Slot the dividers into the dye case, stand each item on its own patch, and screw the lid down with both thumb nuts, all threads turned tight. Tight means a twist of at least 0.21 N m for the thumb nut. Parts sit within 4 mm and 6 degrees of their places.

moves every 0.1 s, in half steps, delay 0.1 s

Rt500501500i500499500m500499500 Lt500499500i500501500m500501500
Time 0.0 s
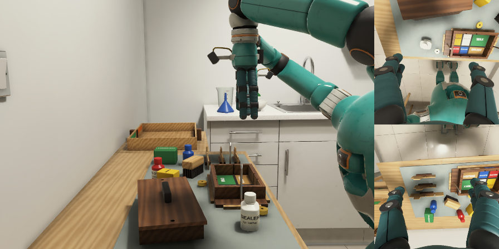C510 R553538533499600500496500400126t500425646i512574647m488574647e595500591 L530526433500600499503501600126t500575645i512426647m488426647e573491377

R498504508500490500500t500509500i500491500m500491500 L497508494500490500500t500491500i500509500m500509500
R493508521500474500500t500512500i500488500m500488500 L494520486500476500500t500488500i500512500m500512500
R487516538500450500500t500511499i500489499m500489499 L488536471500456500500t500489500i500511500m500511500
R480524555500430500500t500508499i500490499m500490499 L482552457500436500500t500492500i500511500m500511500
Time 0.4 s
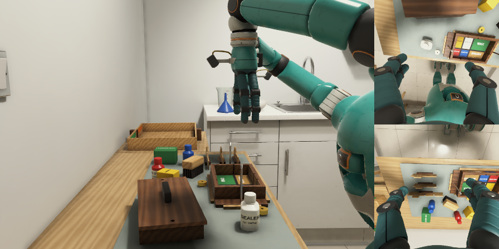C510 R553539535499600500505500400115t500433646i512565647m488565647e595502592 L529528431500600499495501600115t500567646i512434647m488434647e573492376

R479530566501416498500t500506500i500489500m500489500 L476564447500422500500t500493500i500511500m500511500
R477530569501410498500t500506500i500488500m500488500e524526524 L474570441501414498500t500494500i500511500m500511500e516522461
R476530571500406500500t500506500i500488500m500488500e525522522 L476570442501414498500t500494500i500511500m500511500e516520465
R477530574500406500500t500507500i500488500m500488500e524522519 L479564446500420500500t500494500i500504500m500504500e511520470
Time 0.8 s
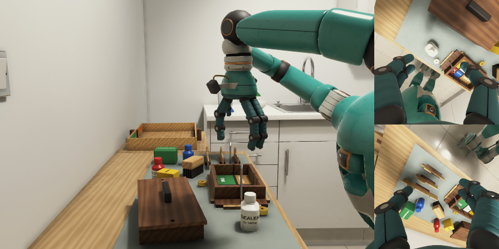C510 R547545550500600500565500424089t500444646i512550647m488550647e599508597 L524543419501600500437500578090t500556646i512449647m488449647e575497368

R479530570500410500500t500508500i500488500m500488500 L483550459500436500500t500493500i500504500m500504500
R479530566500414500500t500509500i500488500m500488500 L487534473500456500500t500492500i500504500m500504500
R481524553500430500500t500509500i500488500m500488500 L494518486500478500500t500500499i500503500m500503500
R488516536502450501500t500509500i500488500m500488500 L498506495500492500500t500491499i500510499m500510499
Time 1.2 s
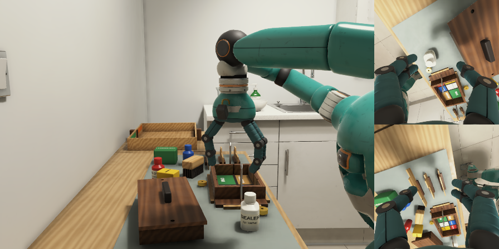C510 R543552564500600499598499479066t500453646i512536647m488536647e604512601 L521553411500600500411500546076t500548646i512455647m488455647e577500363

R494508520502472501500t500509500i500488500m500488500 Lt500497500i500501500m500501500
R498502508500488500500t500511500i500488500m500488500 Lt500497500
Rt500512500i500495500m500495500 L500500500
Rt500512500i500495500m500495500
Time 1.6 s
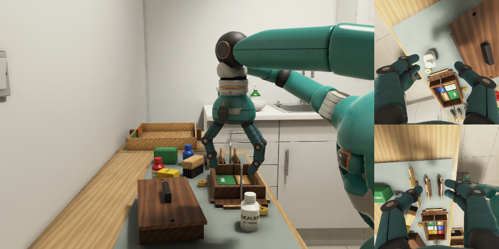C510 R541553568500600500600500497040t500465646i512522647m488522647e604514602 L521553411500600500411500545070t500545646i512457647m488457647e577501363

Rt500512500i500497500m500497500
Rt500502500
Rt500508498i500492498m500492498 B506501500
Rt500505500i500499500m500499500 B520504501
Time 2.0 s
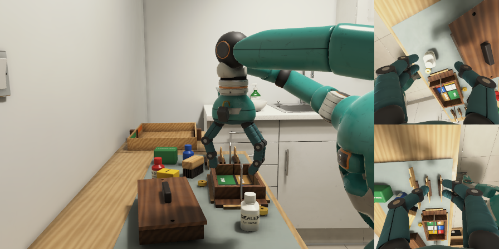C510 R541553568500600500600500497026t500475646i512518647m488518647e604514602 L521553411500600500411500545071t500545646i512457647m488457647e577501363

Rt500508498i500495499m500495499 B535508502
Rt500501501i500503501m500503501 B545510503
B545510503
B536508502
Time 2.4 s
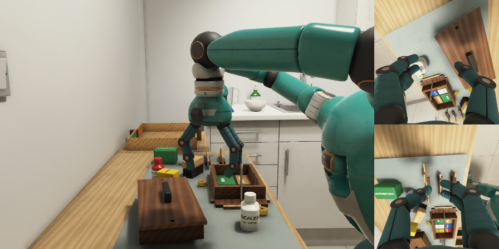C510 R528553565500600500600500497016t500482645i512515646m488515646e591514599 L508553408500600500410500544071t500545646i512457647m488457647e565501360

B520504501
L508496502499500502500
hold
hold
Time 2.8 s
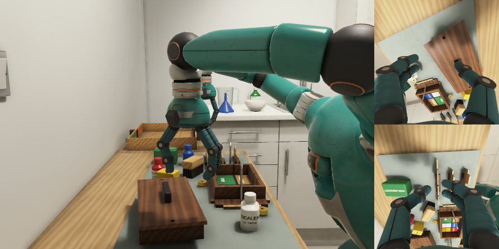C510 R516553563501600500600499498020t500480646i512518647m488518647e580514597 L498554405501600500410501544071t500545646i512457647m488457647e555501358

hold
hold
hold
hold
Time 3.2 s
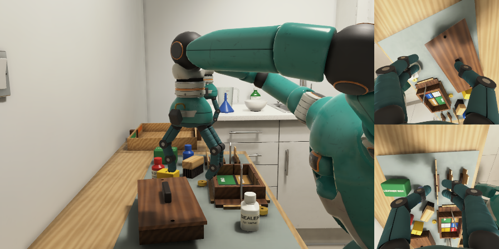C510 R518553563500600500600500498020t500480646i512518647m488518647e581514597 L499553406500600500410500544071t500545646i512457647m488457647e556501358

R500520500
R500546500
R502568501499502502500
R502582501
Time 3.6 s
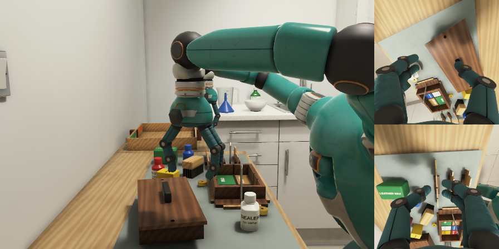C510 R518557563500600500600500498020t500480646i512518647m488518647e581515598 L499553406500600500410500544071t500545646i512457647m488457647e556501358

R503584499499502502500
R501576498
R500556500
R501536503
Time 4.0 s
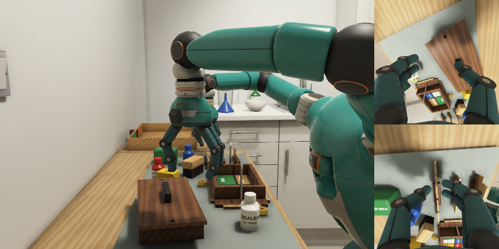C510 R518576562499600499600501496020t500480646i512518647m488518647e583518600 L499553406500600500410500544071t500545646i512457647m488457647e556501358

R502518501
hold
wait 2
R498500499t500506500i500495500m500495500
R496502500
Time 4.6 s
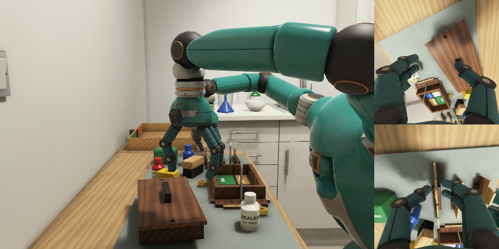C510 R518579563499600499600501496020t500480646i512518647m488518647e583519600 L499553406500600500410500544071t500545646i512457647m488457647e556501358

Rt500506500i500495500m500495500
Rt500506500i500494500m500494500
Rt500506500i500495500m500495500
Rt500506500i500494500m500494500
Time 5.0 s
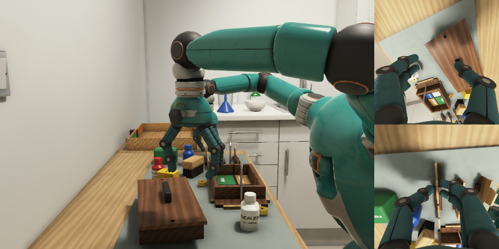C510 R517580563499600499600501496008t500488646i512512647m488512647e582519600 L499553406500600500410500544071t500545646i512457647m488457647e556501358

Rt500505500i500494500m500494500
Rt500504498i500497499m500496499
Rt500512493i500491495m500491495
R500498500t500520489i500486492m500486492
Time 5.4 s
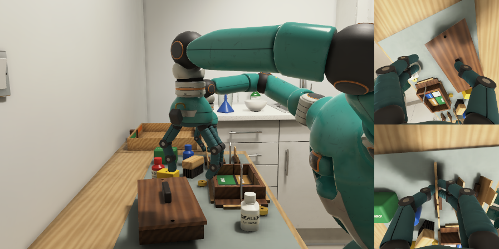C510 R517580563499600499600501496001t500491647i512509648m488509648e582519600 L499553406500600500410500544071t500545646i512457647m488457647e556501358

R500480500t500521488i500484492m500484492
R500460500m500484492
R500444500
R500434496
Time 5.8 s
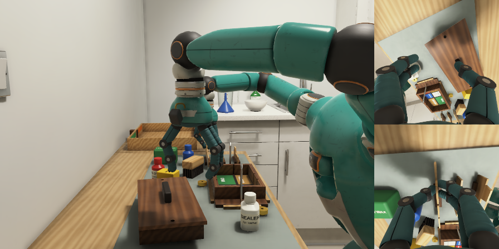C510 R517576563499600499600501496000t500493645i512508646m488508646e583519600 L499553406500600500410500544071t500545646i512457647m488457647e556501358

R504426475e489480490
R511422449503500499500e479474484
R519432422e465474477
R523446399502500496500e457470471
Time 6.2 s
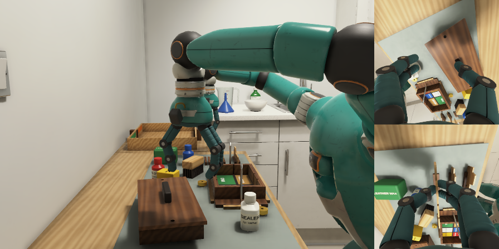C510 R518562559499600499600501496000t500493645i512508646m488508646e580515598 L499553406500600500410500544071t500545646i512457647m488457647e556501358

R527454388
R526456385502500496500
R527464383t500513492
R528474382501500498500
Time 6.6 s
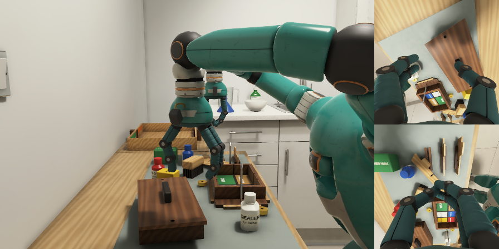C510 R524549535500600502600500496000t500499642i512503645m488503644e570508590 L499553406500600500410500544071t500545646i512457647m488457647e556501358

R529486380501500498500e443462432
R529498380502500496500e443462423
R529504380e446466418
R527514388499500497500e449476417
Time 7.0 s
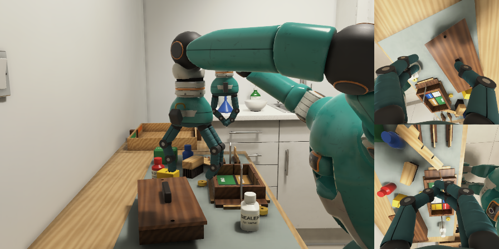C510 R531546509502600504600498496000t500499642i512503645m488503644e557500575 L499553406500600500410500544071t500545646i512457647m488457647e556501358

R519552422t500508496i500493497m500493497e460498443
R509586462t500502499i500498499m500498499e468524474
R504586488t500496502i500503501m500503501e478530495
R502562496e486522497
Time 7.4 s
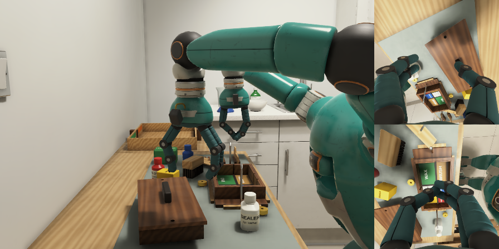C510 R535556492503600504600497496000t500498643i512504645m488504645e548499562 L499553405500600500410500544071t500545646i512457647m488457647e556501358

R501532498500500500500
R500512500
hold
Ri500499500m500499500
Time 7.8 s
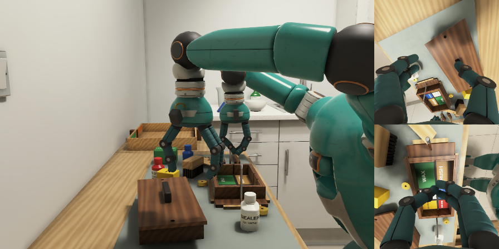C510 R535564491503600504600497496000t500496644i512506646m488506645e546502562 L499553406500600500410500544071t500545646i512457647m488457647e556501358

Rt500503499i500497499m500497499
Rt500494503i500507503m500507503
Rt500474509i500530507m500527507
Rt500449507i500554505m500550506
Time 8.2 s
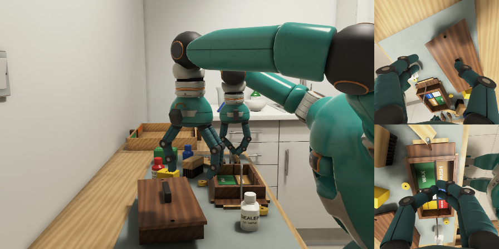C510 R535565491503600504600497496000t500493646i512509647m488509647e546502562 L499553406500600500410500544071t500545646i512457647m488457647e556501358

Rt500441499i500557498m500552500
Rt500459496
Rt500477494i500521494m500525494
Rt500489496
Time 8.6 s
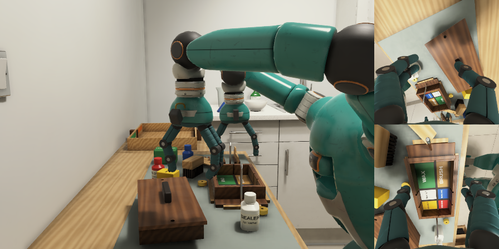C510 R535565492503600504600497496115t500433649i512568649m488563650e546502562 L499553406500600500410500544071t500545646i512457647m488457647e556501358

Rt500492497
Rt500501499i500497500m500499499
R500498504500496500500t500511499i500488500m500489499
R497494510500492500500
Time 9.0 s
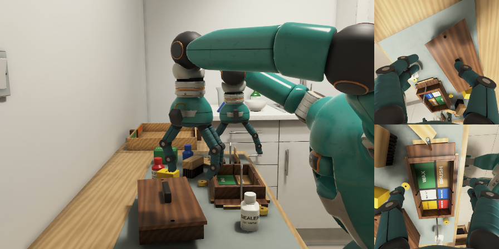C510 R535565492503600504600497496126t500425646i512572647m488572647e546502562 L499553406500600500410500544071t500545646i512457647m488457647e556501358

R498494512500492500500t500510499i500490499m500490499
R498494512500492500500t500508500i500490500m500489500
R498494512500492500500t500507500i500489500m500488500
R498494512500490500500t500506500i500489500m500488500
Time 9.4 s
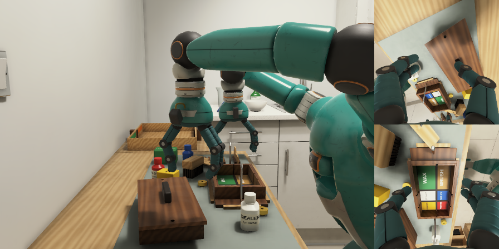C510 R535563494503600504600497502098t500441646i512556647m488556647e547503564 L499553406500600500410500544071t500545646i512457647m488457647e556501358

R498492517500486500500t500506500i500489498m500488497
R497490523500484500500t500507500i500489493m500488492
R495490527498482499500t500508500i500488488m500487486
R495490527498480499500t500509498i500488486m500488487
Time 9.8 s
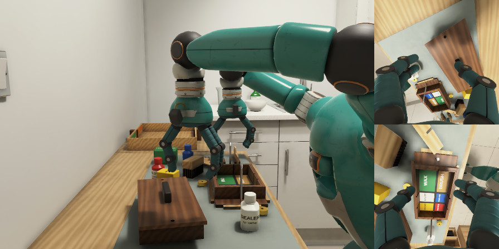C510 R534561498503600504599497513074t500449646i512540643m488539641e549503568 L499553406500600500410500544071t500545646i512457647m488457647e556501358

R495490527500480500500t500509494i500495492m500496493
R496490529501480498500t500509491i500496495m500497497
R495494531501480498500t500510487i500498498
R495498531500478500500t500510494i500499499m500499499e517504523
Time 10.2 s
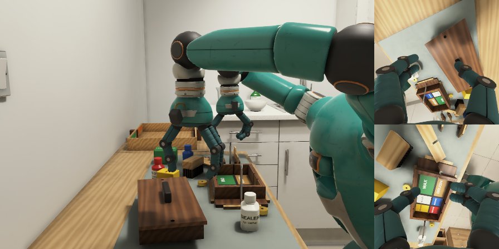C510 R533559504503600504596496528053t500461639i512531631m488531631e551505573 L499553406500600500410500544071t500545646i512457647m488457647e556501358

R495504531500476500500t500506500i500495498m500495498e519504524
R494508533500476500500t500498501i500499500m500499500
R493510535500476500500t500500495
R494510533500476500500t500501495
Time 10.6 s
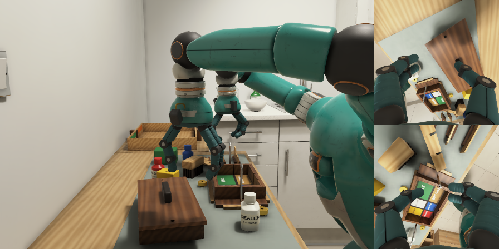C510 R532560511502600505590496544045t500467635i512529630m488528630e555507578 L499553406500600500410500544071t500545646i512457647m488457647e556501358

R495512531500478500500t500501499i500498500m500499500
R497516528501480498500t500505499i500494498m500495498
R498522521501484498500t500500499i500499500m500499500
R496528516500488500500t500500498i500502500m500502500
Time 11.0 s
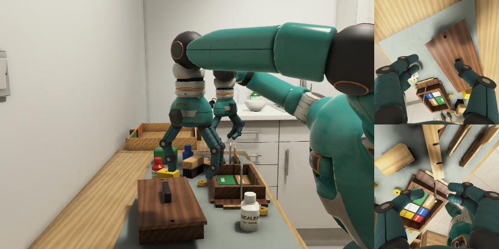C510 R531563518502600505581495558039t500470631i512526630m488526630e558510583 L499553406500600500410500544071t500545646i512457647m488457647e556501358

R498530512500490500500t500499499i500504501
R498530512500492500500
R498528512500492500500
R498526512500492500500
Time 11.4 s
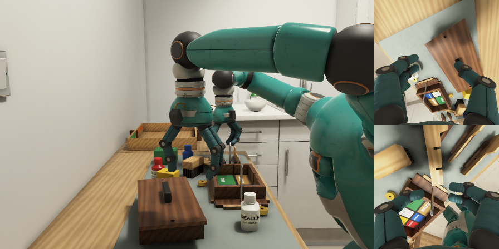C510 R530570521502600505577495563043t500469629i512529630m488529630e560513585 L499553406500600500410500544071t500545646i512457647m488457647e556501358

R501522507
R501518503500498500500
R499516502500498500500
R499514502e502498501
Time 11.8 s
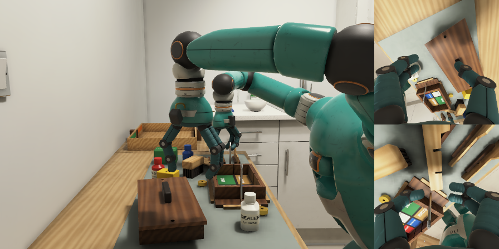C510 R530574522502600505575495566043t500469629i512529630m488529630e560515586 L499553406500600500410500544071t500545646i512457647m488457647e556501358

R499514502
R499514502
R500510500500498500500
hold
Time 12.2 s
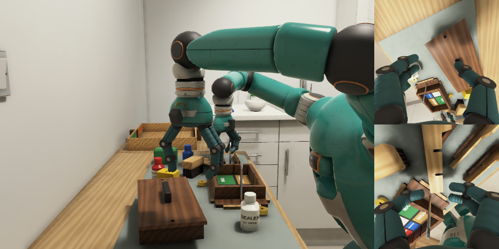C510 R530577522502600505574495567043t500469629i512529630m488529630e560515587 L499553406500600500410500544071t500545646i512457647m488457647e556501358

hold
hold
R502520501496500503500
R503542504495500506500
R502548505495500504500
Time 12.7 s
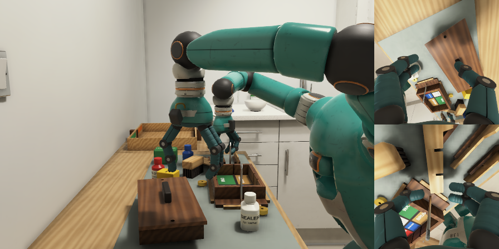C510 R530579522501600504574497567043t500469629i512529630m488529630e560516587 L499553406500600500410500544071t500545646i512457647m488457647e556501358

R499540502
R498530499
R500522500
hold
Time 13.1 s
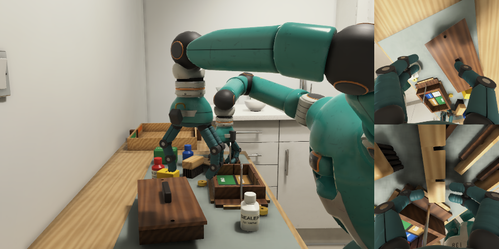C510 R530587523499600502574499567043t500469629i512529630m488529630e561520589 L499553406500600500410500544071t500545646i512457647m488457647e556501358

hold
R500500500
hold
Rt500506500i500496500m500496500
Rt500507500i500495500
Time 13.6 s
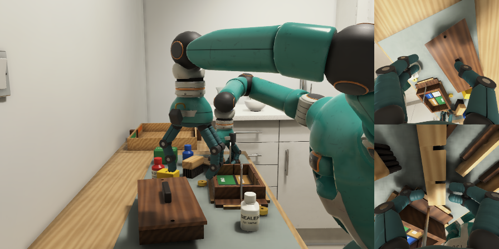C510 R530589523499600502574499567043t500470629i512529630m488529630e561521589 L499553406500600500410500544071t500545646i512457647m488457647e556501358

Ri500495500m500495500
Ri500495500m500496500
Ri500495500m500496500
Rt500497500i500500501m500500501
Rt500499499i500499499m500499499
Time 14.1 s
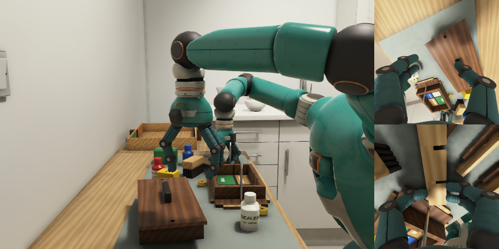C510 R530589523499600502574499567031t500476629i512524631m488524630e561520589 L499553406500600500410500544071t500545646i512457647m488457647e556501358

Rt500501499i500499499m500499499
Rt500504499i500496499m500496499
Rt500503499
hold
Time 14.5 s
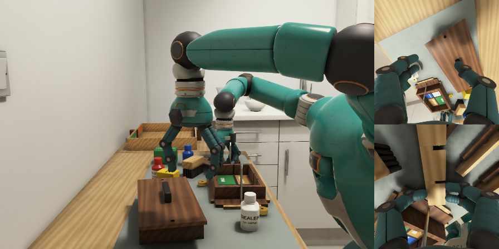C510 R530589523499600502574499567030t500475629i512523630m488523630e561520589 L499553406500600500410500544071t500545646i512457647m488457647e556501358

hold
hold
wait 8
R500498500
R502492501
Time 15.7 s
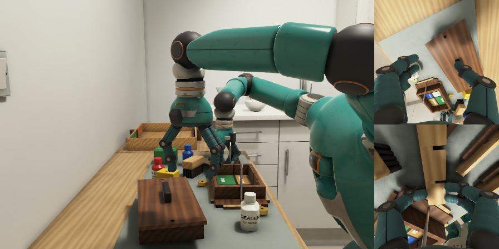C510 R530589523499600502574499567029t500475629i512522630m488522630e561520589 L499553406500600500410500544071t500545646i512457647m488457647e556501358

R503486504
R503482504t500504499i500497499m500497499
R502478501t500505499i500496499
R502472501m500496499
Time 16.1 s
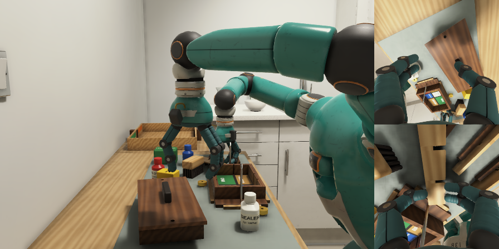C510 R530586523499600502574499567029t500475629i512521631m488521630e562520589 L499553406500600500410500544071t500545646i512457647m488457647e556501358

R502462501i500496498
R501456503e510478498
R500452500t500505498
R500454500
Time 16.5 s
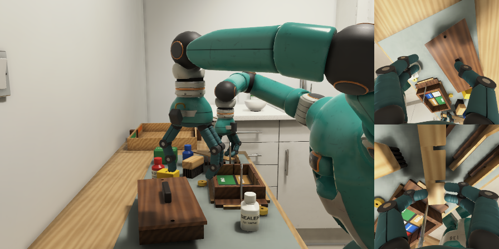C510 R531580523499600502574499567029t500476630i512521631m488521630e563517589 L499553406500600500410500544071t500545646i512457647m488457647e556501358

R500458500
R498464499
R500480500
hold
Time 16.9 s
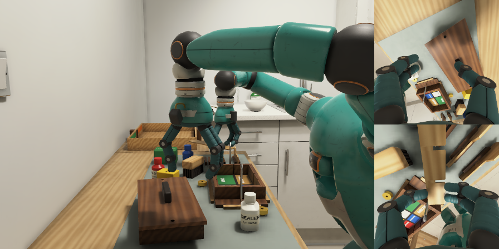C510 R531570524499600502574499567029t500476630i512521631m488521630e564514589 L499553406500600500410500544071t500545646i512457647m488457647e556501358

R500500500
hold
R500496500 L501500503500504500500t500496500i500504500m500504500
R498476499500502500500 L508496515503518504500t500488500i500512500m500512500
R497454494498506499500 L516492529503536506500t500488500
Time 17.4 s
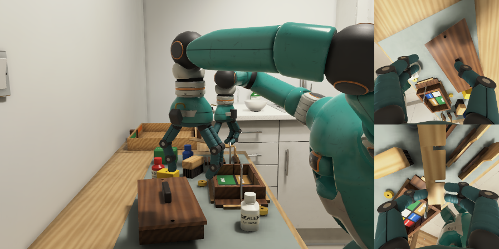C510 R531569524499600502574499567029t500476630i512521631m488521630e564513589 L499553406500600500411500545070t500544646i512457647m488457647e556501358

R487444473492522489500 L522488541505552507500t500488500i500512500m500512500
R477448454484538478500 L525486547504560509500t500488500i500512500m500512500
R468464440483548473500e458486460 L526488550503564511500t500488500i500513500m500513500
R467480438485550469500e457490457 L526488550503564511500t500496499i500504499m500504499
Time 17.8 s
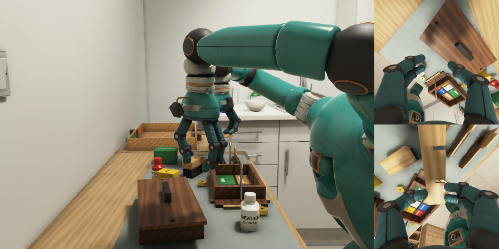C510 R529559520504600498581498559029t500476630i512521631m488521630e561511585 L502551413496600503427495569044t500531646i512470647m488470647e556501358

R468486436486550466500 L529486549502564513500t500487496i500510497m500510497e503492504
R468488436487550464500 L529486549502562513500t500497499i500503499m500503499e503492504
R468488436490550463500 L529486549502562514500t500489497i500509498m500509498e499492506
R468488436494548461500 L529486549500562513500t500503502i500499501m500499501
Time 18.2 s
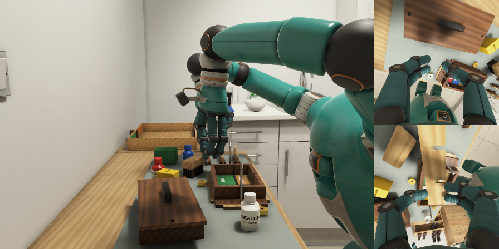C510 R522554504527594479595478523029t500476630i512521631m488521630e551510575 L509548425489599509473488596018t500517643i512482645m488482645e556499358

R468486436495546457500 L530486550499562515500t500496499i500503499m500503499e489504508
R468488436496544455500 L530488550498562517500t500505502i500497501m500497501e486508509
R468490436499542454500 L530488550498562517500e489500512
R469488434502540454500 L530486550498562517500
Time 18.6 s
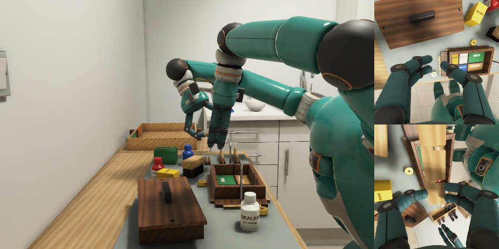C510 R516551490545581463586449492029t500476630i512521631m488521630e542512563 L515545436483598514520490597015t500516644i512484645m488484645e554499360

R469488434505538451500e458546437 L531486548495560518500
R470490437505536451500e457562439 L529488549494560520500i500499501m500499501
R475492449504528457500e470558450 L529488549493560521500
R483492464504518471500e480540460 L530486550493560521500
